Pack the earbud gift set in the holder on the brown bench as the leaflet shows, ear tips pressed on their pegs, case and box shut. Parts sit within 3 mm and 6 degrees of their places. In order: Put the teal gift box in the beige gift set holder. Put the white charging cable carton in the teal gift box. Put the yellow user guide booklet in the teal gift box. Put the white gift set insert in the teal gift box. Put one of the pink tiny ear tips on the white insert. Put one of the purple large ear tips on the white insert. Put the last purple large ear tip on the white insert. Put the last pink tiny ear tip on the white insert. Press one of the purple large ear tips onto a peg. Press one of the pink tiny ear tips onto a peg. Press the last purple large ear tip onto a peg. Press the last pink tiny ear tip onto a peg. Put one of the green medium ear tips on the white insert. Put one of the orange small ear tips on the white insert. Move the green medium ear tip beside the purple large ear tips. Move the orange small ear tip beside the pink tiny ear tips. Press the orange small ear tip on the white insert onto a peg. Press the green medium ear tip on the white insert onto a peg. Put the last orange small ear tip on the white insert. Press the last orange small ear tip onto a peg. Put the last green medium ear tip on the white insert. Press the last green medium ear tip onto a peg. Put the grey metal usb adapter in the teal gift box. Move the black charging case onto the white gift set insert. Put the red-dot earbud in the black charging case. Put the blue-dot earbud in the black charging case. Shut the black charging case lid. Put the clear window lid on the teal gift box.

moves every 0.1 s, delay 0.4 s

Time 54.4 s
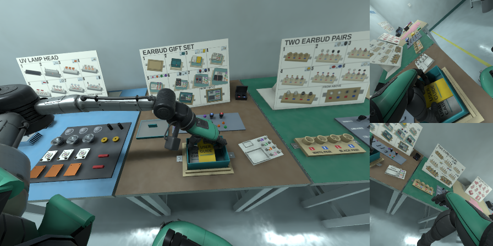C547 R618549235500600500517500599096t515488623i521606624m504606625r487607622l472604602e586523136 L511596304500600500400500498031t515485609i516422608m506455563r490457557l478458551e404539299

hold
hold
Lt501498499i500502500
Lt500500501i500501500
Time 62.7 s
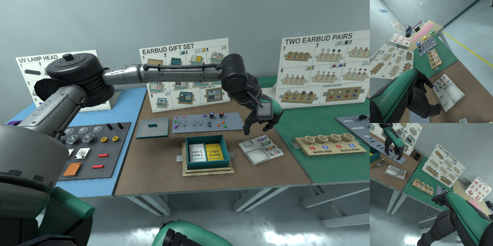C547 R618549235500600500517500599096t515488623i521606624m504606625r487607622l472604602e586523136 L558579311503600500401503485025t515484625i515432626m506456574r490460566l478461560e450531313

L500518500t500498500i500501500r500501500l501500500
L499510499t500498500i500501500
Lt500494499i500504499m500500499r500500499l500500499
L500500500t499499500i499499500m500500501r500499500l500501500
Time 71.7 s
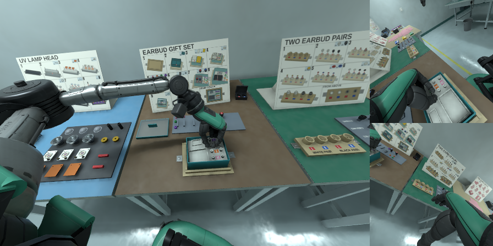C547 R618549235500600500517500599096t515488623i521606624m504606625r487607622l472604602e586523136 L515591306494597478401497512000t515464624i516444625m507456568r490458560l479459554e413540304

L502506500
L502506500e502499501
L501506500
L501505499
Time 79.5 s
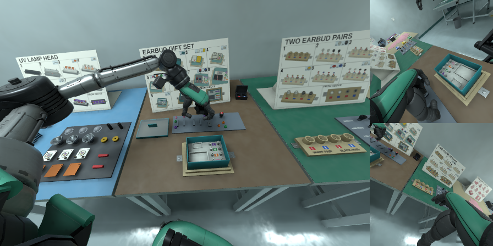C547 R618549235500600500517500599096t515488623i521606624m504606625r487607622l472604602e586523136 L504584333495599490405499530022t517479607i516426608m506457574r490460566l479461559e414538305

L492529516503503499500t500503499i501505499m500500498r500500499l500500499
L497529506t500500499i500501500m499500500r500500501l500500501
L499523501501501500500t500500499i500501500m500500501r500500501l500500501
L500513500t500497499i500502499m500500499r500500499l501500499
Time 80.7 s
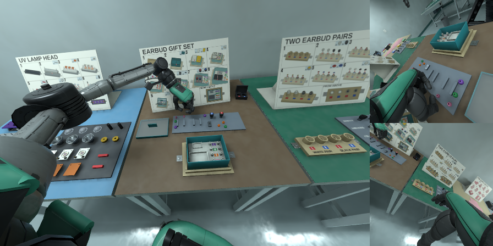C547 R618549235500600500517500599096t515488623i521606624m504606625r487607622l472604602e586523136 L493598357500600500412500547007t517469606i518438608m506457574r490460566l479461560e421544308

L500506501
L499512502
L499517502
L499516502
L500515501
L500512500
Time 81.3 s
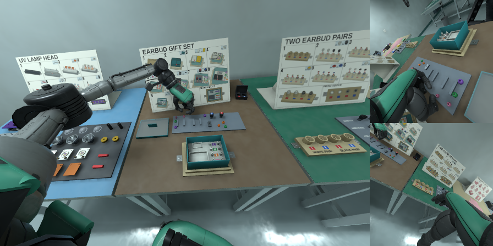C547 R618549235500600500517500599096t515488623i521606624m504606625r487607622l472604602e586523136 L493600357500600500412500547006t517468606i518437608m506457574r490460566l479461560e421545308

L500507499
L499504500
hold
hold
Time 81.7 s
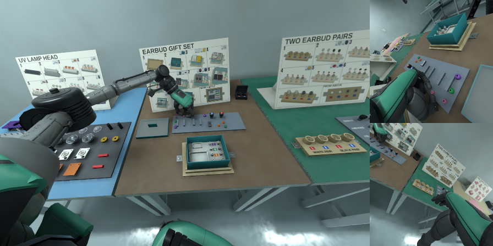C547 R618549235500600500516500599096t515488623i521606624m504606625r487607622l472604602e586523136 L493606358501600500412501547006t517468606i518438608m506457574r490460566l479461560e422547308

L499502500
L499501500t500498500i500502500
Lt500496500i500504500
hold
Lt500496500i500504500
Li500504500
Li500505500
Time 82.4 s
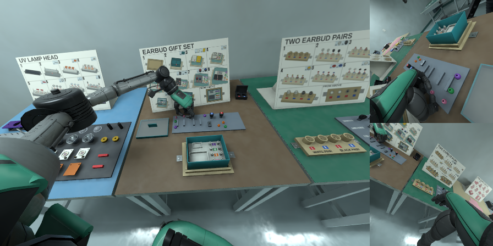C547 R618549235500600500517500599096t515488623i521606624m504606625r487607622l472604602e586523136 L493606358501600500412501547005t517468606i518438607m506457574r490460566l479461560e422548308

Lt500498500
Lt500502500i500501500
Lt500501499m500500498r500500498l500500499
Lt500500499i500502499r500500497l500500498
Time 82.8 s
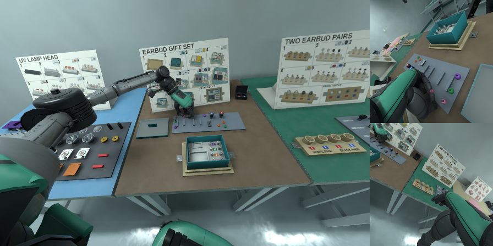C547 R618549235500600500517500599096t515488623i521606624m504606625r487607622l472604602e586523136 L493606358501600500412501547000t517463606i518442608m506457574r490460566l479461560e422548308

Lm500500497l500500498
Ll500499498
Lm500500498r500499499
L499500500
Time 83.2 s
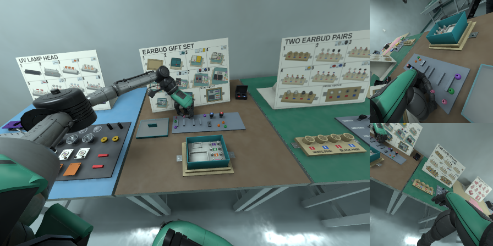C547 R618549235500600500517500599096t515488623i521606624m504606625r487607622l472604602e586523136 L493606358501600500412501547000t517464606i518443608m506457573r490460565l479461559e422548308

L499496500r500500499e499494500
L499490500i500501500
L499480500
L500472499t500499500
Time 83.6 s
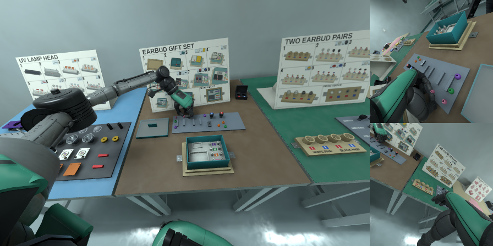C547 R618549235500600500517500599096t515488623i521606624m504606625r487607622l472604602e586523136 L493606358501600500412501547000t517464606i519444607m506457571r490459563l478460557e422548308

L502462497t500499501i500501501m500500504r500500504l501501503
L505459491t500496501i500504501
L511469476499500500500t500496500
L519483461499500499500t500496500e485493494
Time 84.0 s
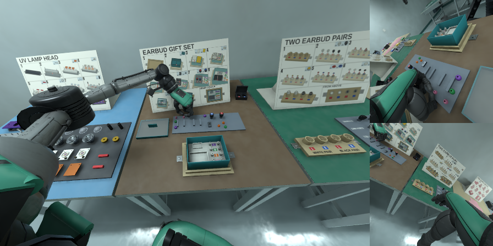C547 R618549235500600500517500599096t515488623i521606624m504606625r487607622l472604602e586523136 L492601358500600500412500547000t517464606i519445607m506457570r490459562l478460557e421544308

L523493452499500498500t500500499i500502499e484496493
L518497462t500499499i500503498m500500499r500500498l500500498
Li501503498m500500498r500500497
L502501497m500500497l500500498
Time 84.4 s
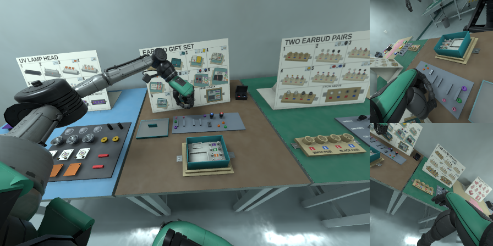C547 R618549235500600500517500599096t515488623i521606624m504606625r487607622l472604602e586523136 L496588351501600500411501547000t517460607i519447609m507457574r490460566l479461560e417540306

L500501501r500500498l500499498
L500500500499500500500
hold
hold
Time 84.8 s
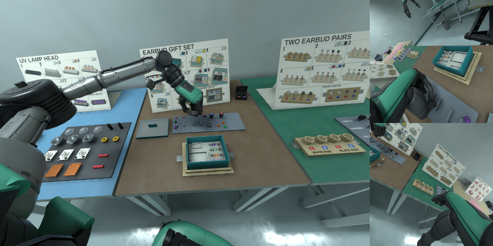C547 R618549235500600500517500599096t515488623i521606624m504606625r487607622l472604602e586523136 L501586339502600500412502547000t517460606i519449608m507457572r490460564l479461558e414540305

L497501505i500501499
L493501511t500502500i499497500m500500501r500500501l500500501
L488502518501500501500t500506500i498491500m500500503r500500502l500500502
L485503524t500507501i498490500
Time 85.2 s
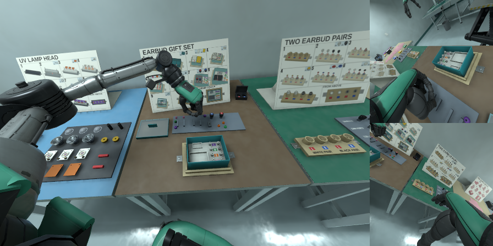C547 R618549235500600500517500599096t515488623i521606624m504606625r487607622l472604602e586523136 L502587339502600499411502546000t517460606i520449608m507457571r490460563l479460556e414540305

L481506530t500506500i499493500r500500502
L480509533500499501500t500503500r500500502l500500501
L485516525
L491522515501500501500
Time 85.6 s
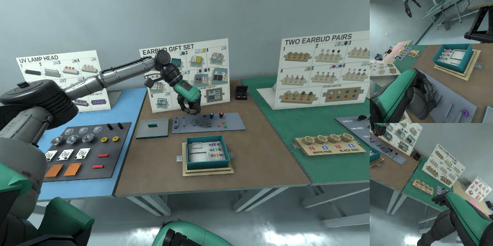C547 R618549235500600500517500599096t515488623i521606624m504606625r487607622l472604602e586523136 L499587343502600499411502546000t517463606i519445608m507457572r490460564l478460557e415540305

L496521506l501501501
L499515502
L500508500e500499500
hold
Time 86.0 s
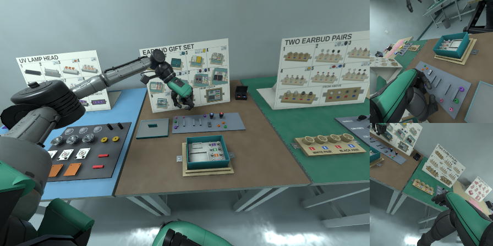C547 R618549235500600500517500599096t515488623i521606624m504606625r487607622l472604602e586523136 L492591355501600499411501546006t517468606i518438608m507457574r490460566l478460559e418542307

hold
hold
hold
hold
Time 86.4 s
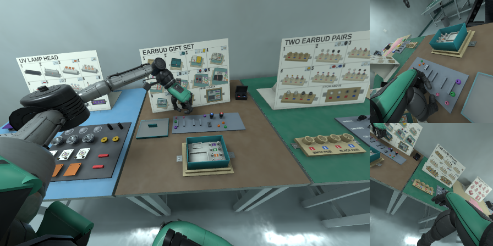C547 R618549235500600500517500599096t515488623i521606624m504606625r487607622l472604602e586523136 L491598357500600500411500546006t517468606i518438608m507457574r490460566l479461560e419544307

hold
L501506500
L501512500
L501516500
L501516500
L501515499
L500512499
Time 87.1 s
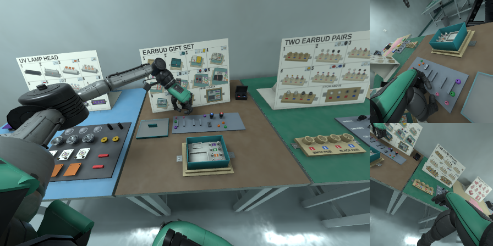C547 R618549235500600500517500599096t515488623i521606624m504606625r487607622l472604602e586523136 L491599357500600500411500546006t517468606i518438608m507457574r490460566l479461560e420545307

L500507500
hold
hold
hold
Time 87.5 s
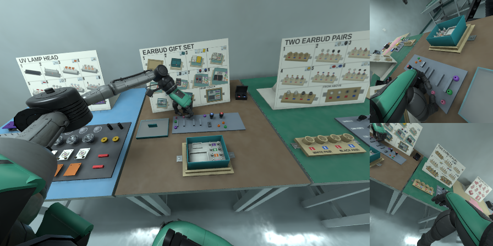C547 R618549235500600500517500599096t515488623i521606624m504606625r487607622l472604602e586523136 L491605357500600500411500546006t517468606i518438608m507457574r490460566l479461560e420547307

L500500500
L500499501t500497500i500502501
Lt500495500i500504500
Li500505500
Li500505500
Li500505500
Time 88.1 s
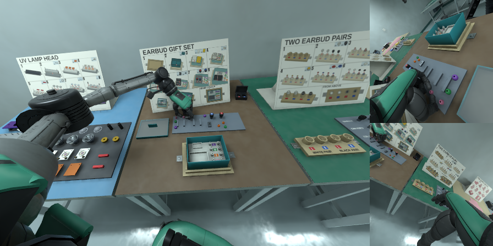C547 R618549235500600500517500599096t515488623i521606624m504606625r487607622l472604602e586523136 L491606357500600500411500546005t517468606i518439608m507457574r490460566l479461560e421547307

Lt500502499i500501499l500500499
Lm500500499r500500498l500500498
Lt500499499i500501499m500500498r500500497
Li500502500l500499498
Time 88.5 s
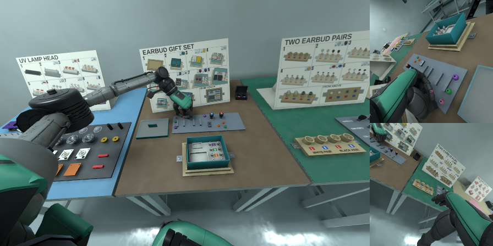C547 R618549235500600500517500599096t515488623i521606624m504606625r487607622l472604602e586523136 L492606357500600500411500546000t517464606i518443608m507457574r490460566l479461560e421547307

Lm500500498
Lr500500499
L500499500
L500495500
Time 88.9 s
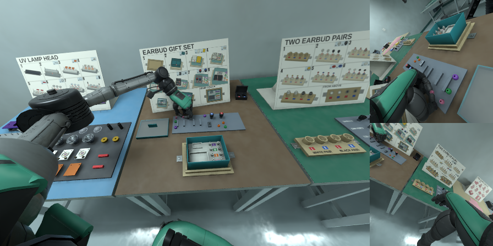C547 R618549235500600500517500599096t515488623i521606624m504606625r487607622l472604602e586523136 L491606357500600500411500546000t517465606i519444607m507457572r490460564l479461558e421547307

L500489500m500500499
L499479500i500502499
L500471499
L502463496e496484501
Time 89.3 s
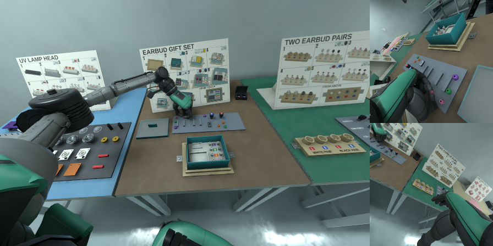C547 R618549235500600500517500599096t515488623i521606624m504606625r487607622l472604602e586523136 L491606357500600500411500546000t517465606i519444608m507457571r490460563l479460557e421547307

L505460491
L512469477499500500500
L519483462499500499500
L524493453498500498500
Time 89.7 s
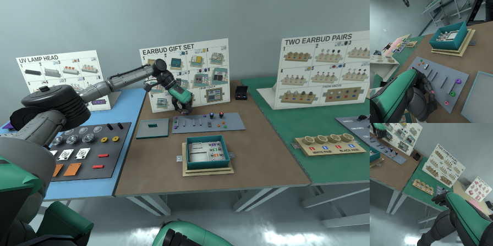C547 R618549235500600500517500599096t515488623i521606624m504606625r487607622l472604602e586523136 L492595356500600500411500546000t517465606i519445608m507457570r490460563l479460557e419543307

L525497450
L526500450498500498500e492499496
L526500450499500497500e494498497
L526499450499500497500e497499498
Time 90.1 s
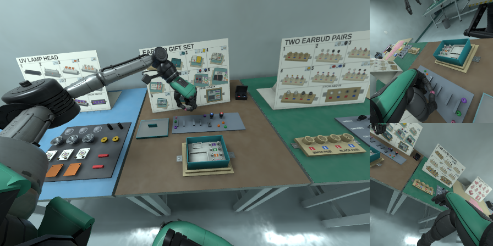C547 R618549235500600500517500599096t515488623i521606624m504606625r487607622l472604602e586523136 L498586343501600500411501546000t517465606i519445608m507457570r490460563l479460557e414540305

L525499451498500498500e501501500
L522501456498500498500e504501502
L519505464
L512510478
